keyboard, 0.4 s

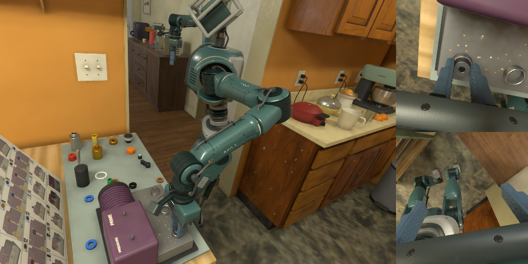R -114 258 1309, 0 100 0, -2 0 100, 110. L 14 521 403, 0 100 0, -52 0 86, 23. Base. Camera 604, 6 47 88, 99 -13 0

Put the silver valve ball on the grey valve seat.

L> r4 z13
